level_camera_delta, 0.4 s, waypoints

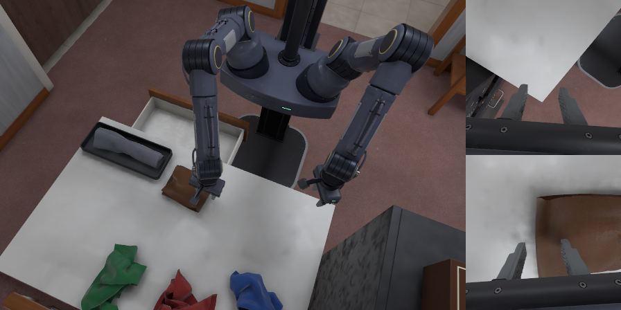R -45 1108 436, -6 100 3, -93 -7 37, 50. L 319 988 385, 0 100 0, -15 0 99, 44. Base. Camera 1940, 4 88 47, 100 -5 0

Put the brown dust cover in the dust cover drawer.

R499518500500500500500 L499500500500499500500 B500501500
